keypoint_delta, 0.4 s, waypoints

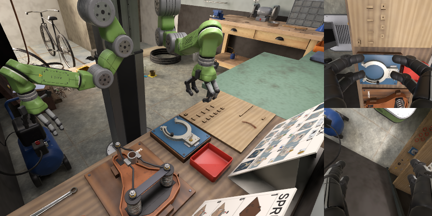R -502 520 584, 0 100 0, 96 0 -28, 126, tips 18 -74 147, 18 74 147, -18 74 147, -18 -74 147. L 167 404 650, 0 100 0, 67 0 -74, 50, tips 19 33 132, 18 -33 132, -18 -33 132, -18 33 132. Base. Camera 1365, 1 58 82, 100 -1 0

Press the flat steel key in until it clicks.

done
